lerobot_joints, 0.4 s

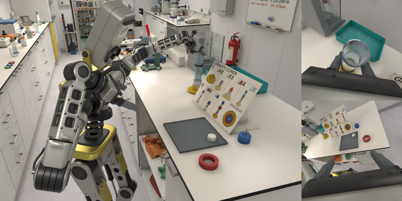R joints 52 71 19 138 -55 94 40, 254 -208 365, 50 62 -61, 63 -74 -24, 110. L joints 136 89 -116 78 -125 71 40, 433 719 274, 47 61 -64, 79 -61 0, 50. Torso joints 467. Base. Camera 527 -918 726, -24 86 -45, 97 25 -2
{"right_j1.pos": 52.4, "right_j2.pos": 71.0, "right_j3.pos": 18.8, "right_j4.pos": 138.3, "right_j5.pos": -55.0, "right_j6.pos": 93.6, "right_j7.pos": 39.7, "right_grip.pos": 100, "left_j1.pos": 136.0, "left_j2.pos": 88.7, "left_j3.pos": -115.9, "left_j4.pos": 78.0, "left_j5.pos": -125.3, "left_j6.pos": 70.9, "left_j7.pos": 40.4, "left_grip.pos": 45, "t1.pos": 466.5, "forward.pos": 0.0, "left.pos": 0.0, "turn_left.pos": 0.0}

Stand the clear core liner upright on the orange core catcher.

{"right_j1.pos": 52.3, "right_j2.pos": 70.9, "right_j3.pos": 19.0, "right_j4.pos": 138.3, "right_j5.pos": -55.0, "right_j6.pos": 93.7, "right_j7.pos": 39.7, "right_grip.pos": 100, "left_j1.pos": 135.1, "left_j2.pos": 89.4, "left_j3.pos": -116.2, "left_j4.pos": 78.7, "left_j5.pos": -125.6, "left_j6.pos": 69.8, "left_j7.pos": 41.2, "left_grip.pos": 36, "t1.pos": 466.6, "forward.pos": 0.0, "left.pos": 0.0, "turn_left.pos": 0.0}
